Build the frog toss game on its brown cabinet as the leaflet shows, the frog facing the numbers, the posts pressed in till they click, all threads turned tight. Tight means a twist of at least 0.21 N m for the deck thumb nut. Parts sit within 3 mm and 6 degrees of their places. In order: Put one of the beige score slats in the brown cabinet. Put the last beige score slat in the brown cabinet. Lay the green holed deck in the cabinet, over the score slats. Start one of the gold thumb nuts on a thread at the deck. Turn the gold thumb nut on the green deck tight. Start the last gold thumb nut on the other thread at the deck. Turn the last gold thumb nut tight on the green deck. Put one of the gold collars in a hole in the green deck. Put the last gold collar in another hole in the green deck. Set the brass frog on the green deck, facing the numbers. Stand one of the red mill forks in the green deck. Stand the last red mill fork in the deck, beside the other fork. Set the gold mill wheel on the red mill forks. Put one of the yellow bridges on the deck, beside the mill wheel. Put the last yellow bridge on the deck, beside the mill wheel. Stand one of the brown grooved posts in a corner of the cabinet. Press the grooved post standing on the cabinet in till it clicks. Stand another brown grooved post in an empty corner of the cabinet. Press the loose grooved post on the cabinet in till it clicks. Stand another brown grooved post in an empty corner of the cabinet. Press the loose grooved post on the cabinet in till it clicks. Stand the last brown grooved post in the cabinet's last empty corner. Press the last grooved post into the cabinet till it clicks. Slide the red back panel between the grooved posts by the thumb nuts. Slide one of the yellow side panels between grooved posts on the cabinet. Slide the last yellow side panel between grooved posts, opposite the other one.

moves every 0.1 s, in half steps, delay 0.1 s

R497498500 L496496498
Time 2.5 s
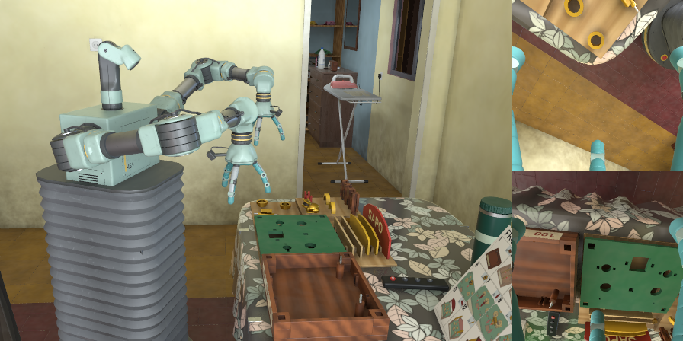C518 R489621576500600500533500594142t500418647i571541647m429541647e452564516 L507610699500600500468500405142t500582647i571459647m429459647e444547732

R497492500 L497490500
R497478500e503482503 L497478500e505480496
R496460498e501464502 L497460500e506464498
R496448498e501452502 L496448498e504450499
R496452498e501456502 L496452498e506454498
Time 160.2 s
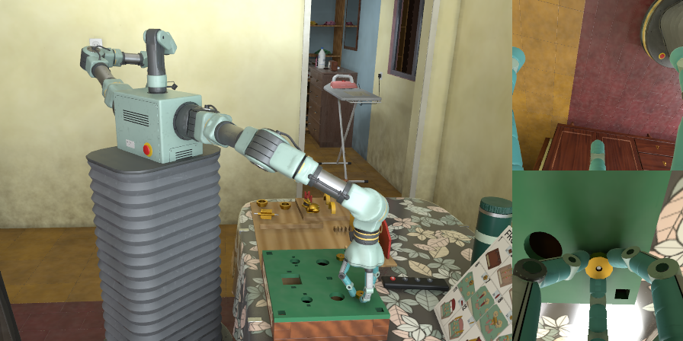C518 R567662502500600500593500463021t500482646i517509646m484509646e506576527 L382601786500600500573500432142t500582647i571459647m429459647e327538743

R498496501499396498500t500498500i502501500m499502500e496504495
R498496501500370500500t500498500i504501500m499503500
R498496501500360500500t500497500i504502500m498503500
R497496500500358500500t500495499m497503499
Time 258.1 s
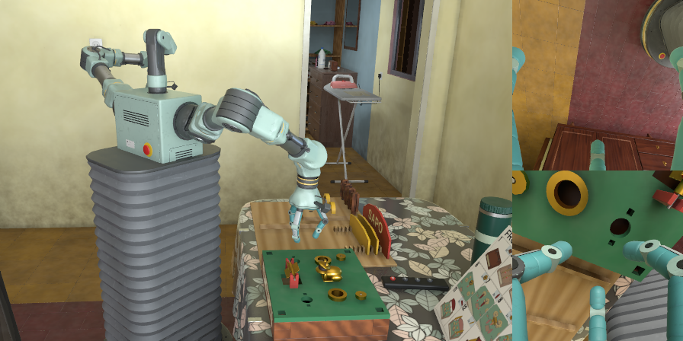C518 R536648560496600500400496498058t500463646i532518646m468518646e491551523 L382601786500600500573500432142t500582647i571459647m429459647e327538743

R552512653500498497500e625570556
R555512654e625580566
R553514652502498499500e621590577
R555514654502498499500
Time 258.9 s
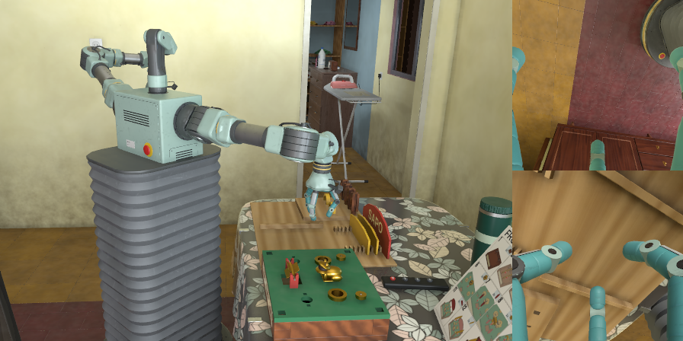C518 R554653611497600500400497496058t500463646i532518646m468518646e530578547 L382601786500600500573500432142t500582647i571459647m429459647e327538743

R552512653500498497500
R552512653
R552514653500496497500
R553516652
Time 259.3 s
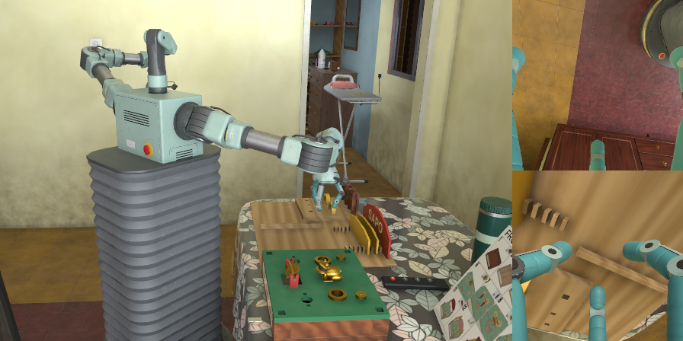C518 R562655637498600500400498495058t500463646i532518646m468518646e542592570 L382601786500600500573500432142t500582647i571459647m429459647e327538743

R551520649
R549522643500498497500
R542526625
R534530596
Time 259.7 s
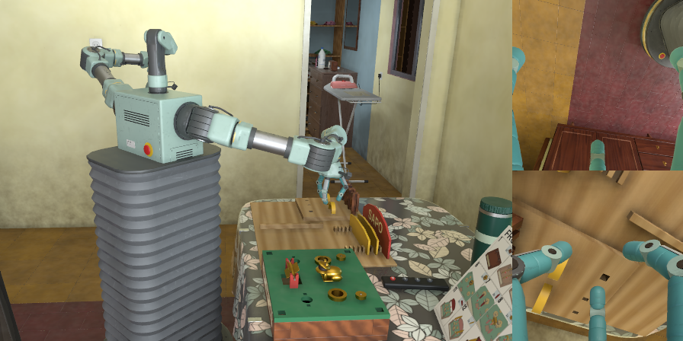C518 R572659665498600500400498494058t500463646i532518646m468518646e548598602 L382601786500600500573500432142t500582647i571459647m429459647e326538743

R522530562
hold
R505508509
R502500499500500497500
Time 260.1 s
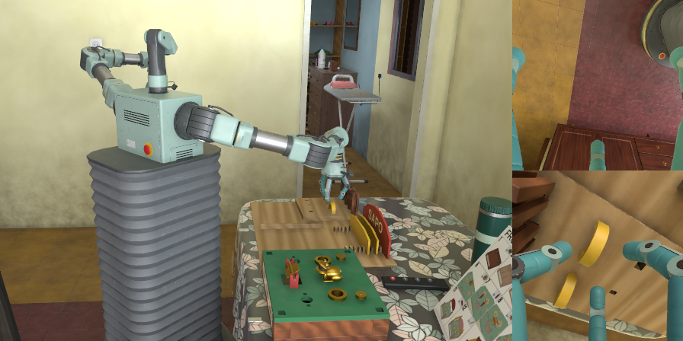C518 R575664676499600500400499493058t500463646i532518646m468518646e547600611 L382601787500600500573500432142t500582647i571459647m429459647e326539742

hold
hold
R499510498t500503500i498499500m503499500
R499524498t500511500i490494500m510494500
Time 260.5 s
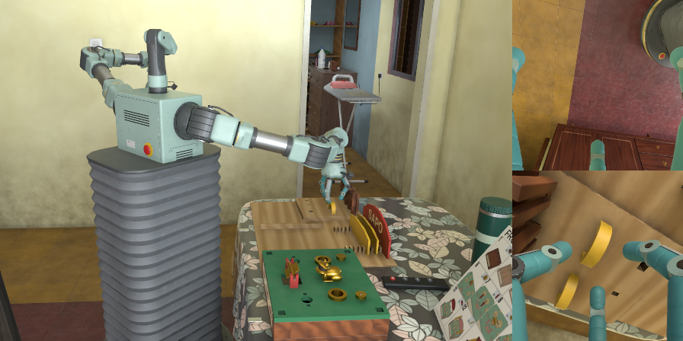C518 R576664676500600500400500493058t500463646i532518646m468518646e547600612 L382601786500600500573500432142t500582647i571459647m429459647e326539743

R499532496500498500500t500504500i498499500m502499500
R499530496t500504499i494497499m506497499
R499518496t500503500i498499500m502499500
Ri496498500m504498500
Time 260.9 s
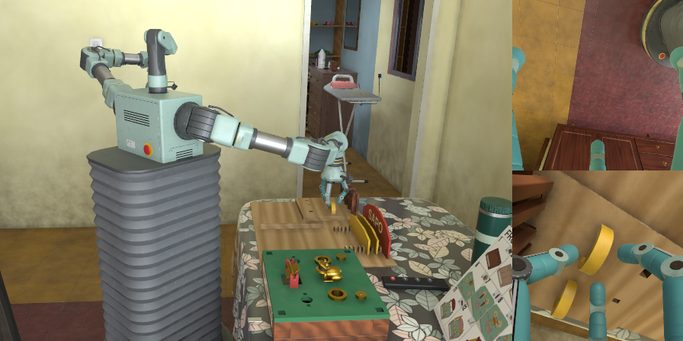C518 R576668676500600500400500492046t500469646i527516646m473516646e546603612 L382601786500600500573500432142t500582647i571459647m429459647e326539743

R499500498t500504501i497498501m503498501
Rt500501500i498499500m502499500
Rt500506498i492495497m508495497
Rt500502499i498498499m503498499
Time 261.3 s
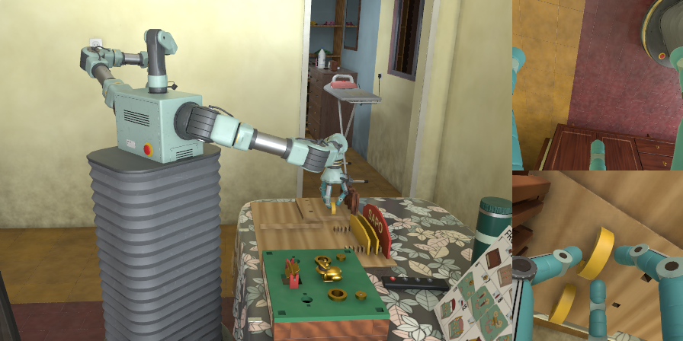C518 R576670676500600500400500492037t500474647i523513647m477513647e546604612 L382601786500600500573500432142t500582647i571459647m429459647e326539743

Rt500502501i499499501m502499501
Rt500507501i499500502m501499502
Rt500503501i498499501m502499501
Rt500505500i496498500m504497500
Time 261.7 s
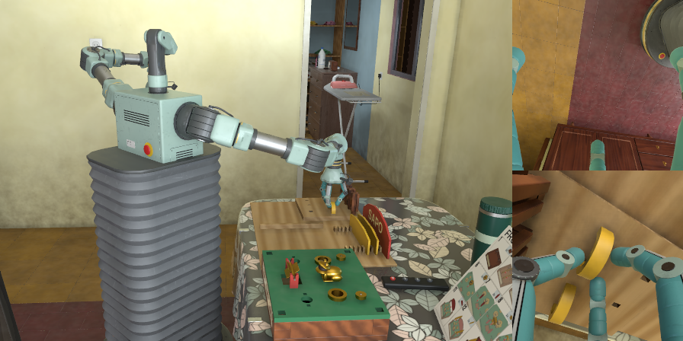C518 R576670676500600500400500492030t500478647i520512647m480511647e546604612 L382601786500600500573500432142t500582647i571459647m429459647e326539743

Rt500499500i495497500m505497500
hold
Rt500505498i497498498m503498498
Rt500509496i495496496m506496496
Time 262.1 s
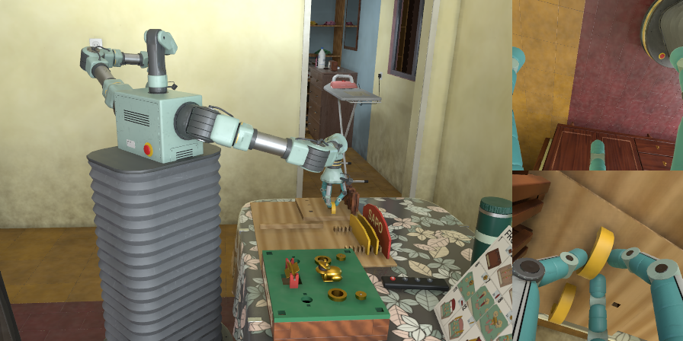C518 R576670676500600500400500492023t500479647i516510647m484509647e546604612 L382601786500600500573500432142t500582647i571459647m429459647e326539743

Rt500512495i493495495m508494494
Rt500510496i494494496m507494496
R499484498t500510496m505493497
R499464498
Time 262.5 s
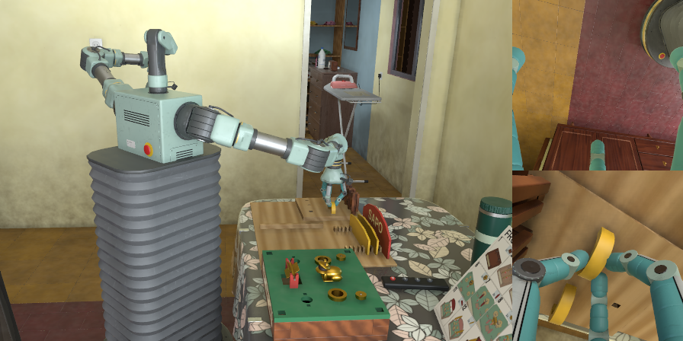C518 R576670676500600500400500492016t500481646i512509645m489509645e546603612 L382601786500600500573500432142t500582647i571459647m429459647e326539743

R496436485i497493498m503493498
R491412463
R481404428
R472412392i494495496m506495496
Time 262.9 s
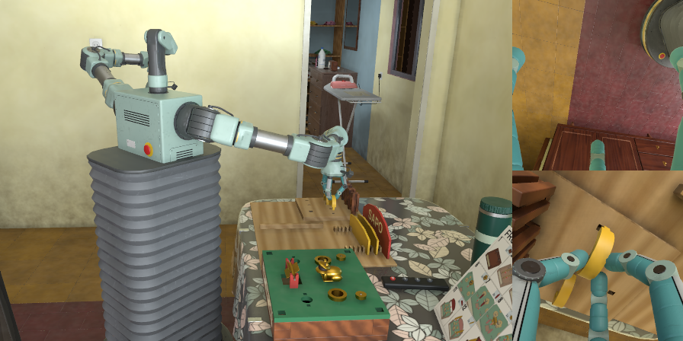C518 R575660673500600500400500492016t500481647i512508645m489508645e547599609 L382601786500600500573500432142t500582647i571459647m429459647e326539742

R463432362
R458452346
R457466339
R456474337i497495498m503494498
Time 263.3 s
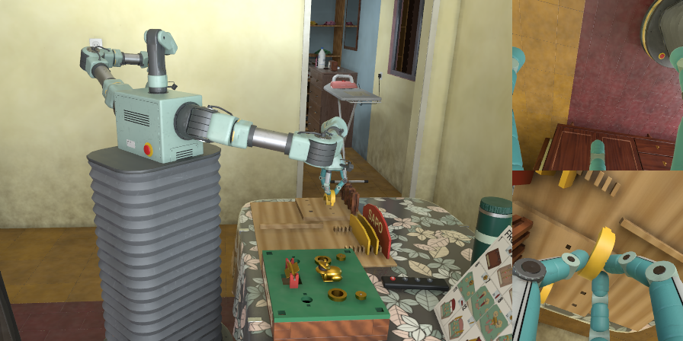C518 R570649652501600500400501492014t500482646i510509644m490509644e547592588 L382601786500600500573500432142t500582647i571459647m429459647e326539742

R456478337
R456480337
R456482337
R456482337
